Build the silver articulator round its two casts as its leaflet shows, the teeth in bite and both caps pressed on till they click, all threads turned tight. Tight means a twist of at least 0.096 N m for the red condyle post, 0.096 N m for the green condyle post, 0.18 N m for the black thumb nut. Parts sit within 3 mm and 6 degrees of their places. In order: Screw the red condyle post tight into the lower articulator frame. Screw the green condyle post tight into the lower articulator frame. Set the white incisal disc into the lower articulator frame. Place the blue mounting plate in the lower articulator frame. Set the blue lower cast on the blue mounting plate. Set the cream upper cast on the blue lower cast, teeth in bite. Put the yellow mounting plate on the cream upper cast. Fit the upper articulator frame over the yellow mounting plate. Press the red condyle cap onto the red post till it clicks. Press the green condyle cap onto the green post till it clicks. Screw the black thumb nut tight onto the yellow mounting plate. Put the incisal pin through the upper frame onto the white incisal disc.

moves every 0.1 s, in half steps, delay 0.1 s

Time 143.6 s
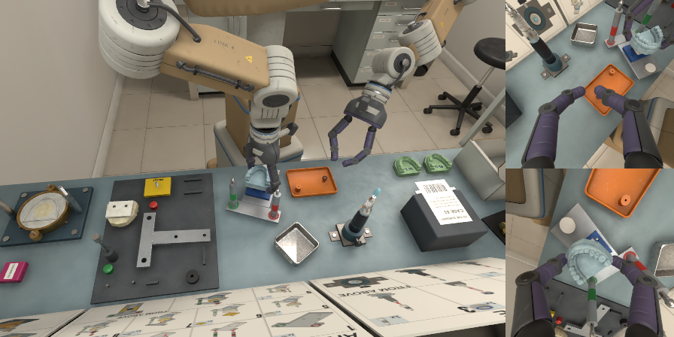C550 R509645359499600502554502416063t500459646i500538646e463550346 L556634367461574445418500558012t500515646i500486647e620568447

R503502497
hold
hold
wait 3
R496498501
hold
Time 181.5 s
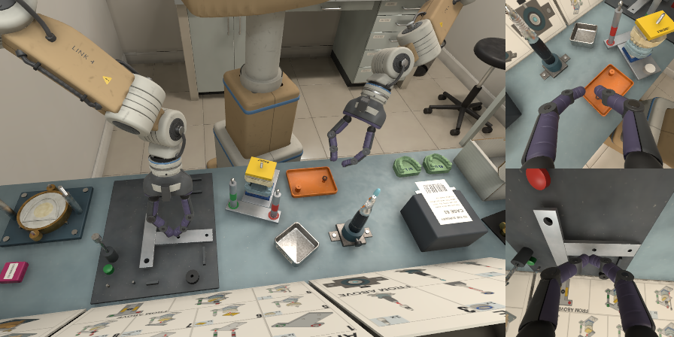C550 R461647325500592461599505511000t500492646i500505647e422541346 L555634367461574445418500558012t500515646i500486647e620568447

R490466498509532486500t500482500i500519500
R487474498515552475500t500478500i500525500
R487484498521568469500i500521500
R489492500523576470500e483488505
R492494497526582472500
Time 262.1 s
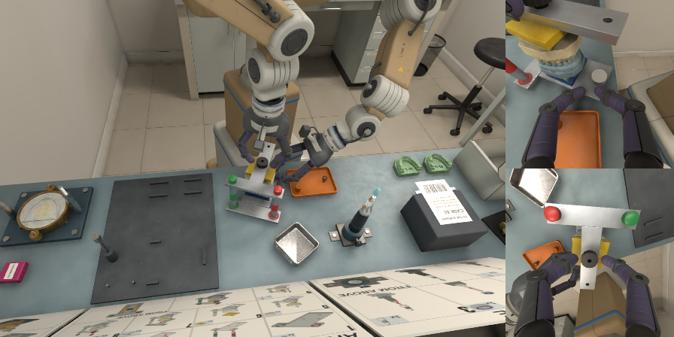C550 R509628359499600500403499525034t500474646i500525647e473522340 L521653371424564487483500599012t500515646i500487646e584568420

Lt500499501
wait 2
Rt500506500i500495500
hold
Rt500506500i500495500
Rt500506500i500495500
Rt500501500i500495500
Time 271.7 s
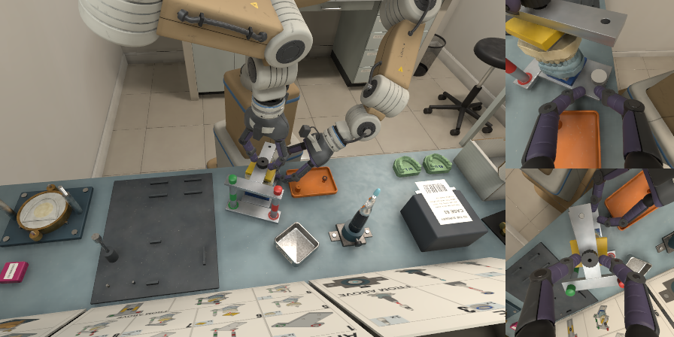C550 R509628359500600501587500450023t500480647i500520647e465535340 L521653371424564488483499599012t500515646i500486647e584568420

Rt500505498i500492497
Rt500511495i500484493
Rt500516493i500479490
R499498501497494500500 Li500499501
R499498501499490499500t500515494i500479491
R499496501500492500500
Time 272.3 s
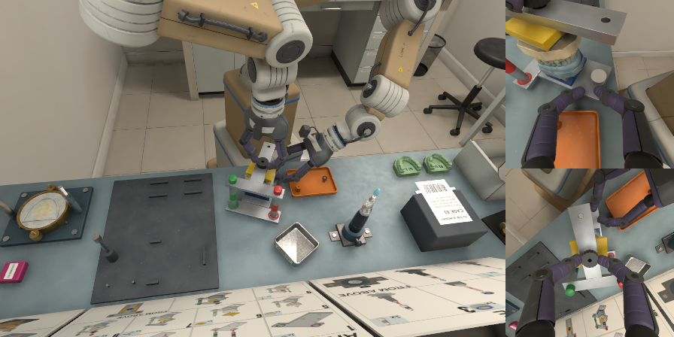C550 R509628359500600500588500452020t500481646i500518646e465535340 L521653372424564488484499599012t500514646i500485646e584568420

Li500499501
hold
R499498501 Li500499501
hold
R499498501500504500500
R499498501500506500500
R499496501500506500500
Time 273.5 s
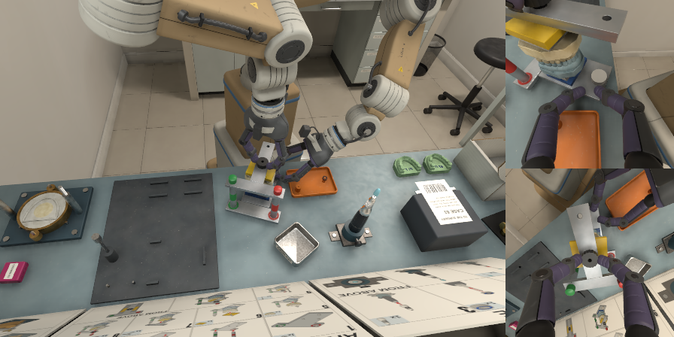C550 R509628359500600500587500451020t500481646i500518646e465535340 L521653371424564488483499599012t500515646i500486647e584568420

Rt500499500i500501500
Rt500497500i500503500
Rt500495500i500505500
Rt500494500i500506500
Rt500496500
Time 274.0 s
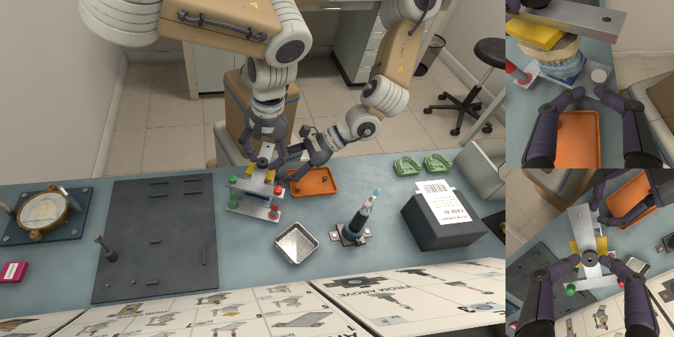C550 R509628359500600500587500451029t500477646i500522647e465535340 L521653371424564488483499599012t500514646i500486647e584568420

hold
Ri500501500
R499494501 L501506504
R499488501 L501502504
R497478500e502478496 L503494503
R493470498497498500500t500501500i500498500e500462492 L507484504i500500501
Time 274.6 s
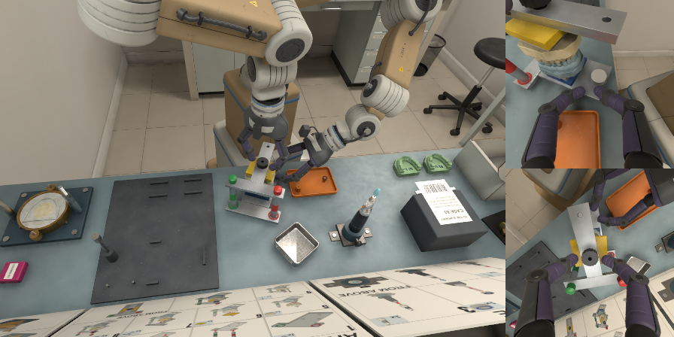C550 R508627358500600500587500451035t500474646i500526647e465534340 L521653371425565488483499599012t500514646i500486647e585568420

R476466492494494500500t500505499i500492498e483462488 L517472506i500501500
R455470482492490500500t500501500i500498500e459470486 L527468508i500501500
R429478466487486501500t500506499i500492498 L535468508
R408488452484482501500t500499500i500502500 L538470508
R395494445482478501500t500499500 L531476507
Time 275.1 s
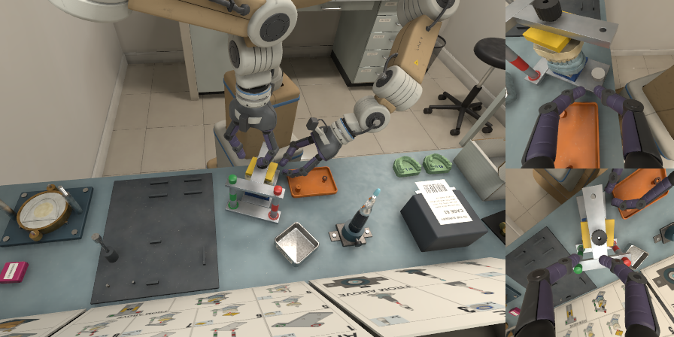C550 R500620354501600494590497457027t500477646i500521646e457526337 L526648372426565487483500599012t500514647i500486647e596567423

R393498445479476501500 L521482505
R393498445477476502500e388490515 L513480505
R395498445477478505500e389488522 L511474503500500500500
R395498445477478505500 L518462499501494499500
R394498446479478506500 L530454497503486494500
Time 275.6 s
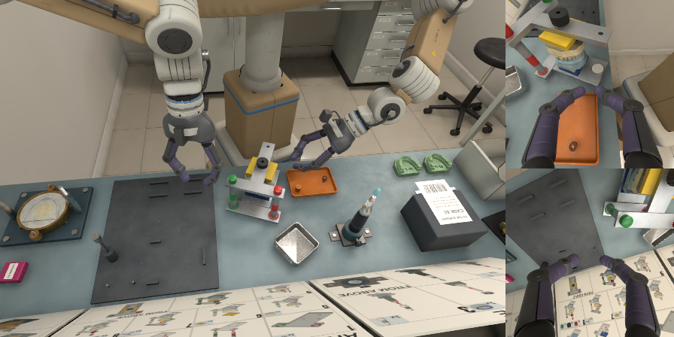C550 R472620338503597476597492478030t500476646i500523646e428523339 L531642373426566487483500598012t500514647i500486647e603565425

R394498446479478506500 L541458494507470490500
R395498445479478506500 L551470493507454487500e550496541
R397500446477478508500 L560482493507442487500
R402502449477478508500 L561492492505436490500
R416506455481482507500 L560498490500436494500
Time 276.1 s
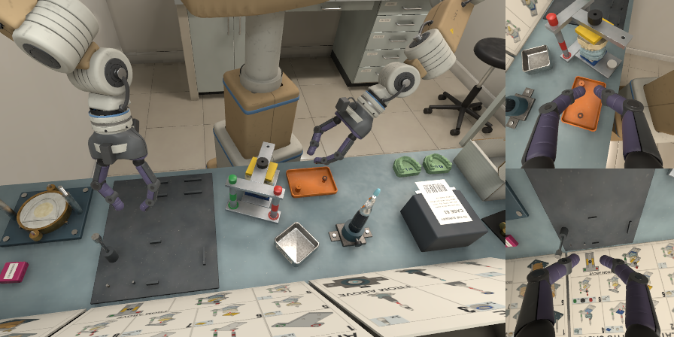C550 R445620322503592460600496498030t500476646i500523646e397523357 L543634370439573469453498588012t500514647i500486647e616564434

R437510466484488504500 L551498493497442497500
R462512478490492501500 L538498494496458498500
R482510490496496501500 L523498498497474500500
R494506497 L511500500497488500500
hold
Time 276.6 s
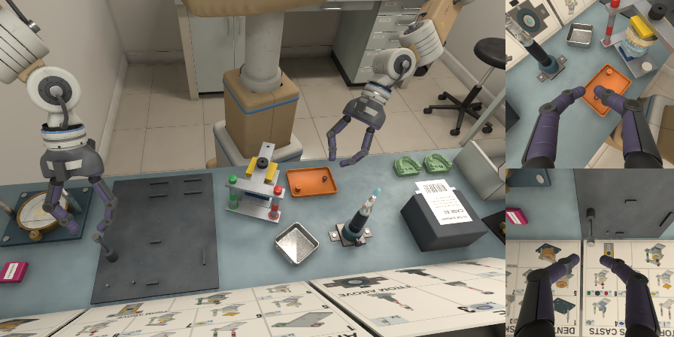C550 R429623314504587451600500508030t500476646i500523646e389523367 L555634367460574447420500560012t500514647i500486647e619569447

hold
L498496504500500500500
hold
hold
L501498501
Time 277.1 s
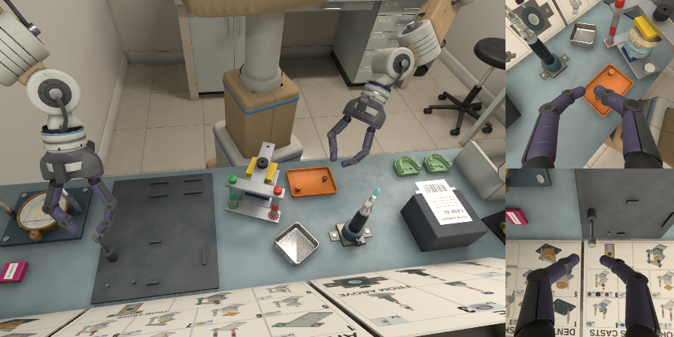C550 R429624314504587451600500508030t500476646i500523646e389523367 L555634367461574446419500558012t500514647i500486647e619569448

hold
R504496504
R506496506
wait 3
R501502501
R503508503
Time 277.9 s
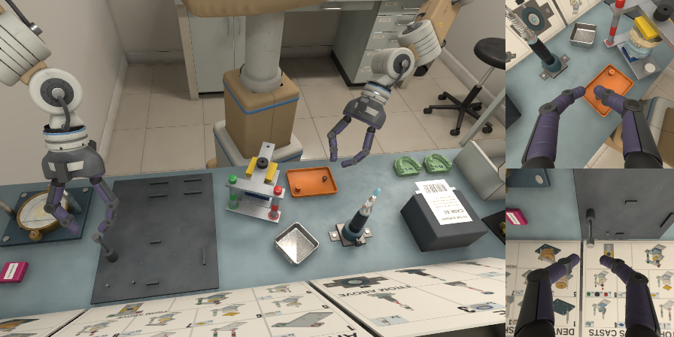C550 R430624314504587451600500508030t500476646i500523646e389523367 L555634367461574446419500558012t500514647i500486647e619569447

R503518503
R501526501
R501528501
R501524501
R501516504
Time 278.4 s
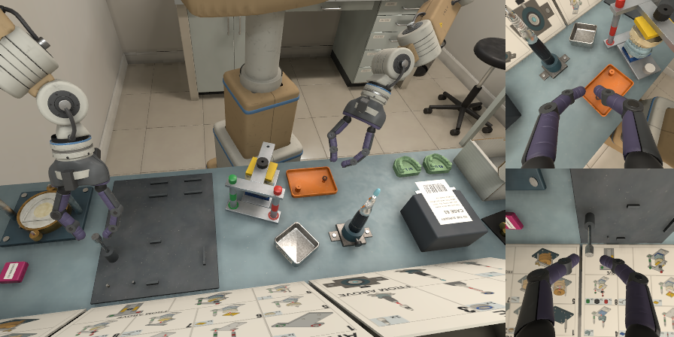C550 R430629314504587451600500508030t500476646i500523646e391525364 L555634367461574446419500558012t500514647i500486647e619569447

R500508503
hold
hold
hold
R500498503t500504500i500496500
hold
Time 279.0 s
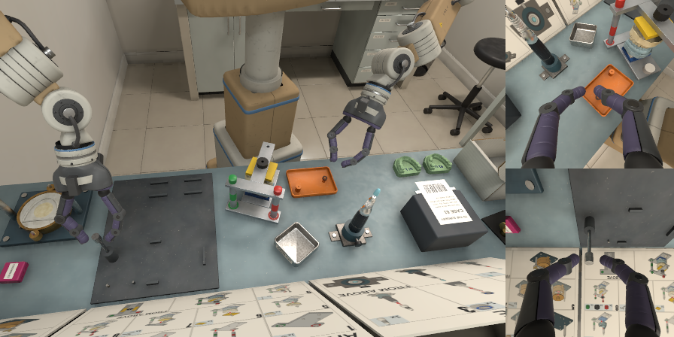C550 R430632314504587451600500508030t500476646i500523646e393527363 L555634367461574446419500558012t500514647i500486647e619569447

Rt500504500
Rt500504500i500496500
Rt500504500i500496500
Rt500504500
Rt500504500i500496500
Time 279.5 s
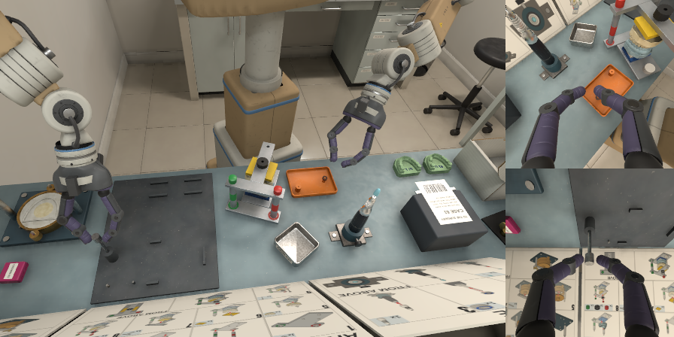C550 R430633314504587451600500508017t500483646i500517646e393527363 L555634367461574446419500558012t500514647i500486647e619569447

Rt500504500i500496500
Rt500504500
Rt500499500i500501500
Rt500503499i500494498
Rt500507496i500488495
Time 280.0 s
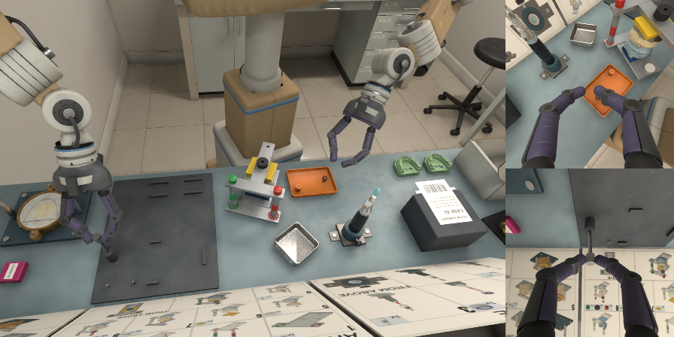C550 R430633314504587451600500508012t500486646i500515646e393527363 L555634367461574446419500558012t500514647i500486647e619569447

Rt500511496i500484494
Rt500510496i500486494
hold
hold
R503492503
R503486503
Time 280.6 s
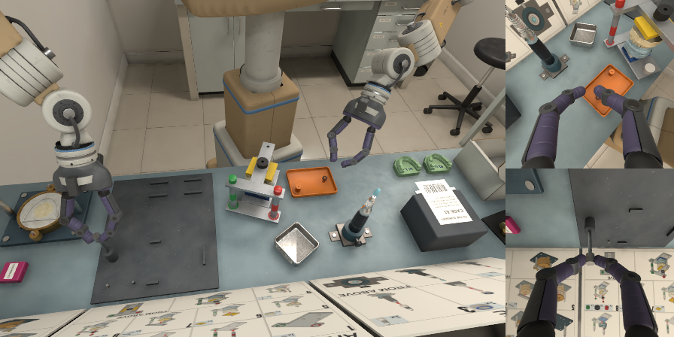C550 R430633314504587451600500508008t500488645i500513646e393527363 L555634367461574446419500558012t500514647i500486647e619569447

R500476503
R500464503
R500454503
R503452503
R501460504
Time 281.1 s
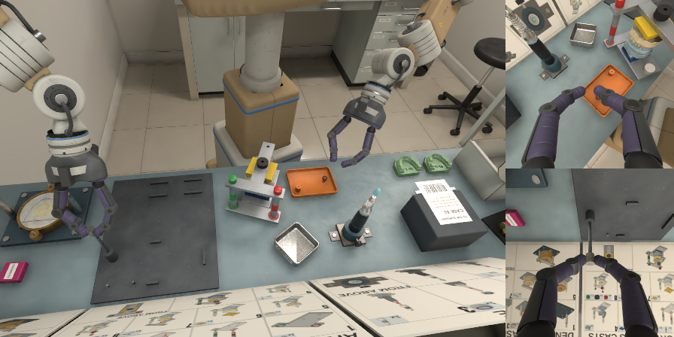C550 R430625314504587450600500508008t500488645i500513646e390524366 L555634367461574446419500558012t500514647i500486647e619569447

R501470501
R500482503
hold
hold
R501496501
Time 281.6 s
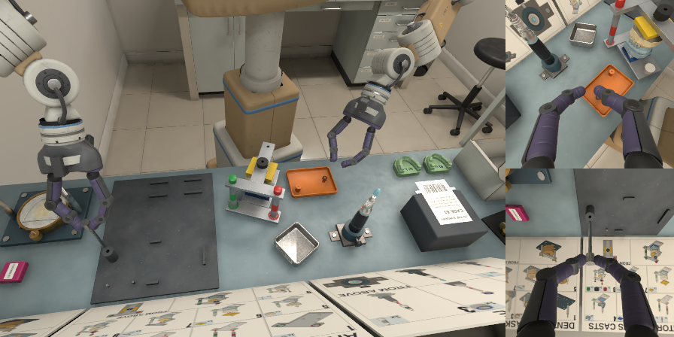C550 R430620314504587451600500508008t500488645i500513646e388522369 L555634367461574446419500558012t500514647i500486647e619569447

hold
hold
R511490506498498504500
R527482511498494510500
R550474521503486511500
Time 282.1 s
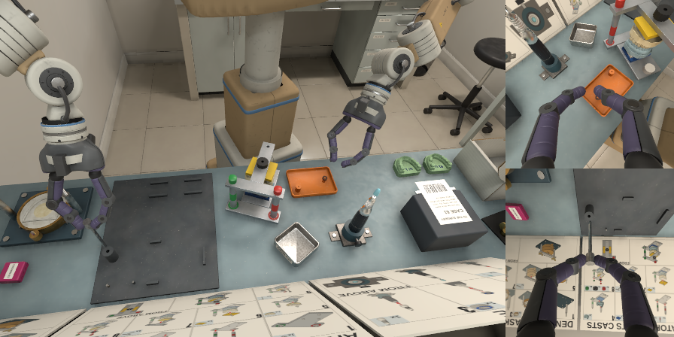C550 R432619314503587450600502509008t500488645i500513646e388522368 L555634367461574446419500558012t500514647i500486647e619569447

R573466536510474510500
R588464552521458502500
R597466565531444492500
R603470574534438484500
R605474576532436478500
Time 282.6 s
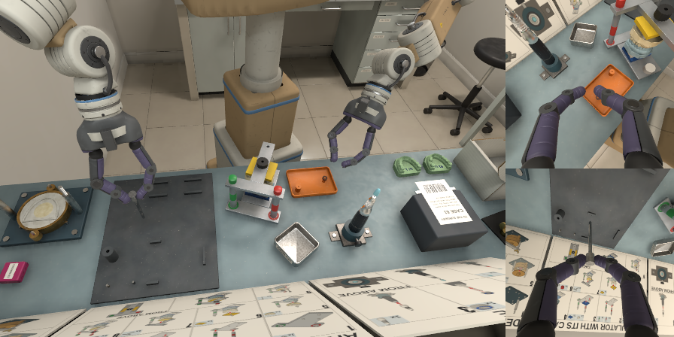C550 R452612326517593467590499543008t500488645i500513646e393521362 L555634367461574446419500558012t500514647i500486647e619569447

R605476579522440474500
R604478581511446473500
R604480583502450476500
R607482586496452476500
R605482585492456474500e541518467
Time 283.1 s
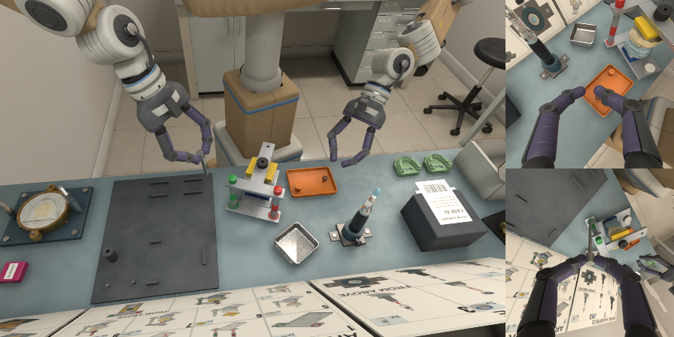C550 R480607347544589494557477579008t500488645i500513646e398522357 L555634367461574446419500558012t500514647i500486647e619569447

R605482585489458474500
R602484585485460476500
R598486583482462481500
R580494573479472495500
R558502558477482511500
